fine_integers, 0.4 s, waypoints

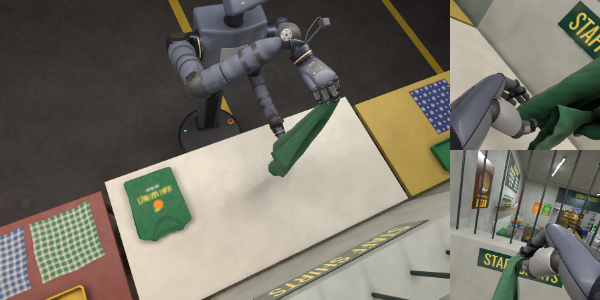R 551 140 901, 50 50 -71, 82 0 57, 0, tips 16 36 125, 22 50 125, 6 49 126, -12 47 122, -28 49 109. L 524 232 195, 86 -50 -15, -50 -87 0, 39, tips 15 -19 124, 21 -73 126, 4 -73 126, -13 -75 122, -27 -77 109. Base. Camera 865 -364 1584, -31 19 -93, 27 96 11
55108,14012,90132,18435,21745,11688,0,1599,3625,12534,2182,4982,12548,638,4920,12620,-1227,4711,12185,-2753,4900,10902,52402,23224,19450,20830,-5602,17896,3874,1535,-1921,12446,2075,-7310,12559,437,-7281,12559,-1270,-7480,12151,-2739,-7667,10928,0,0,0

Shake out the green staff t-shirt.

55065,14015,90180,18433,21744,11703,0,2014,7511,10558,1821,2857,11447,484,3686,11932,-1227,4707,12186,-2746,4897,10903,52523,23156,19408,20831,-5604,17895,2408,1544,-2551,12449,2074,-6312,12562,439,-6291,12564,-1269,-6646,12150,-2757,-6831,10928,9,-1,-1
